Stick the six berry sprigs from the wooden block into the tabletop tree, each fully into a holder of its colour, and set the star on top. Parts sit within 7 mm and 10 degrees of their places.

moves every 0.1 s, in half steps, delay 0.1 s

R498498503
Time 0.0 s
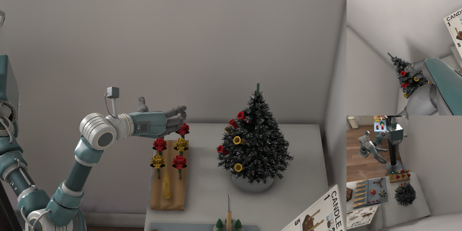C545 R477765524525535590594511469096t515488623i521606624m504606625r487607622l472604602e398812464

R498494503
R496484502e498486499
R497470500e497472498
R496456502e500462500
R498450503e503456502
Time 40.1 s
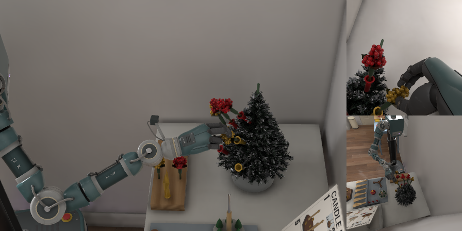C545 R519806533581548534556419483016t514533624i524564625m507564625r490543556l478542551e393821488

Rt500499500i500502500m501502500
Rt500499500i500502500m500502500
Rt500499500i500502500m500502500
Rt500498500i500503500m500503500
R494496501t501490500i500508500m500508500r500498504l501498502
R494496501t501490500l501497503
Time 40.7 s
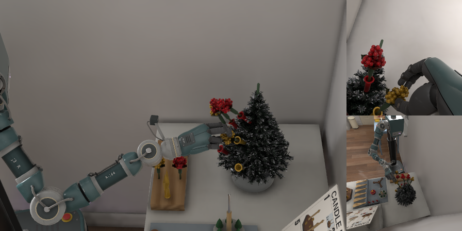C545 R518806533581548534556419483024t514529624i524568625m507569625r490543556l478542551e393820487

R493494500m500504500r500498507l500498505
R490492497l500499504
R474482491t500499501r500500503
R456474486499500502500r500500502l501500502
R437484491494496505500r500500502l501500502
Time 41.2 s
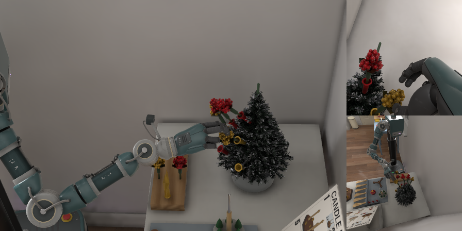C545 R516804532581548534556419483039t515520624i524574625m507574625r490541563l478539557e391819484

R426502503487490511500r500500502
R424524519481488516500r500500502l500500502
R424538529478486521500
R425546535475484521500
R425546535476484520500
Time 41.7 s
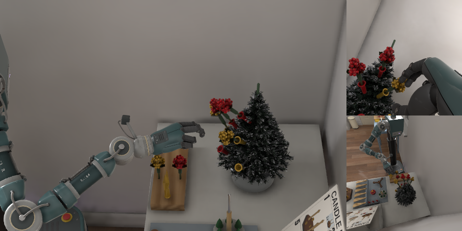C545 R497807533572561533566425497040t515520625i524574625m507574625r490541566l478539559e381808468

R425546535478484521500
R428546534476484522500e498444469
R428544534475484521500e502452477
R428546534476484520500e502464484
R431554534479484519500
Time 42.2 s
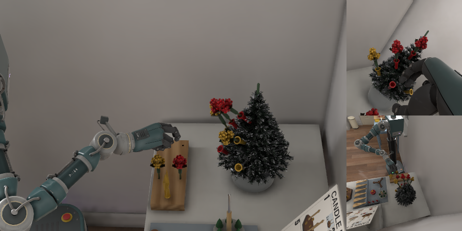C545 R477820542554580526577441523039t515520625i524574625m507574625r490541566l478539560e379795459

R438560531480486518500
R459558522486490512500
R482550514493496507500
R494530508
hold
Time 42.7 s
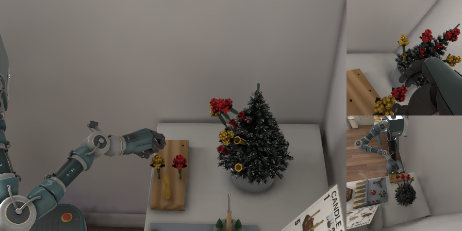C545 R464835548540590519581455539039t515520625i524574625m507574625r490541566l478539560e380796460

R497498500
hold
R499500502
R500514503
R502530504502498501500
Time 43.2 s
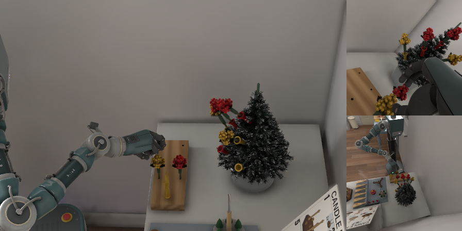C545 R464837548540590518581456539039t515520625i524574625m507574625r490541566l478539560e380797460

R502538504
R502536504t500504500i500498500m500497500
R500526503t500506500i500495500m500495500
R500516503
R499510502i500495500m500496500
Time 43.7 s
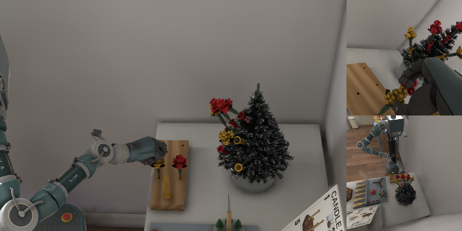C545 R465845549539590519581456539034t515523625i524572625m507572625r490541566l478539560e379801462

R499506502t500504499i499499500
Rt500501500i500499500
Ri500499500
Rt500502500i500497500
Rt500505500i500495500
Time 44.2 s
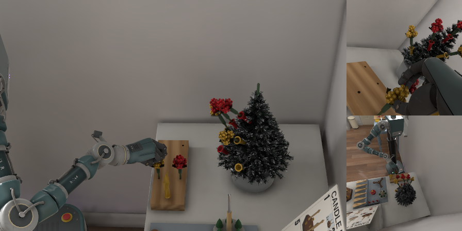C545 R465847549539590519581456539028t515526625i524569625m507568625r490541566l478539560e379802463

Rt500506500i499500500
Rt500502500i500499500
Rt501506498i499497499m499496499r500500499l501500499
Rt501511496i499493498m499494498r500500497l501500497
R499496502t501513496i499492498m499493498
